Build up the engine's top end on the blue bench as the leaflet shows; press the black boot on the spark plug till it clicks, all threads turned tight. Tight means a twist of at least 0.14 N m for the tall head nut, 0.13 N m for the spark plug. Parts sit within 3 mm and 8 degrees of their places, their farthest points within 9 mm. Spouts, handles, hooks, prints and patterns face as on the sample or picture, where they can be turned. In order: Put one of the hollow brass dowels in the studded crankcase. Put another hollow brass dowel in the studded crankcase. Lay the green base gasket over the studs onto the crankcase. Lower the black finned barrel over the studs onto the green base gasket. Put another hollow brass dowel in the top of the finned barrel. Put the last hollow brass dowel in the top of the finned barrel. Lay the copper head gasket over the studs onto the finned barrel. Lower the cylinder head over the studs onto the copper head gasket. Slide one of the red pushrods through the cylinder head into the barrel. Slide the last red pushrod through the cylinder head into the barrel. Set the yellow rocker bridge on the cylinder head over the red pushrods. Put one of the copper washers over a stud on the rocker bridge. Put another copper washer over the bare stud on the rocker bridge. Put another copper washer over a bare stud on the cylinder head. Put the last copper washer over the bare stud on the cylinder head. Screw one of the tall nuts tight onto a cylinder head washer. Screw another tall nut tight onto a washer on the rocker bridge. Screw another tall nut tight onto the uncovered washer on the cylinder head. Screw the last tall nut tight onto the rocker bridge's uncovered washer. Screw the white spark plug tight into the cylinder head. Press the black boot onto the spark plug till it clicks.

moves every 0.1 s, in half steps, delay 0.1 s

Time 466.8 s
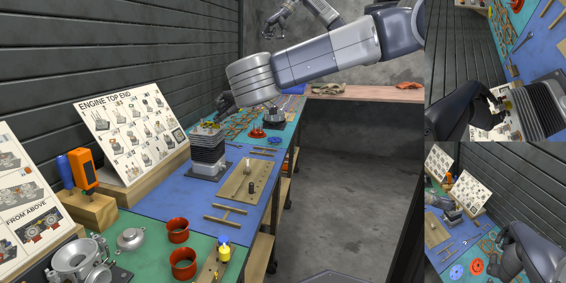C522 R569493540499598482400500508012t517528606i518566608m507544574r490541566l479539559e644495523 L502559463421560491511500401008t516470625i515437626m506456575r490460566l478461559e520513368

L518506500497490530500t499500500
L514504498497492530500t501500500
L508502497498494519500
hold
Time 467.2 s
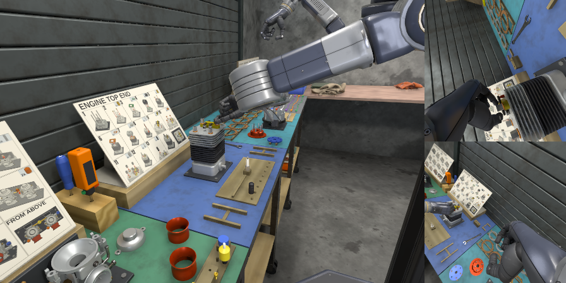C522 R569494540499598482400500508012t517528606i518566608m507544574r490541566l479539559e644495522 L504560463410542485517500401008t514470625i515437626m506456575r490460566l478461559e523517375

hold
hold
hold
hold
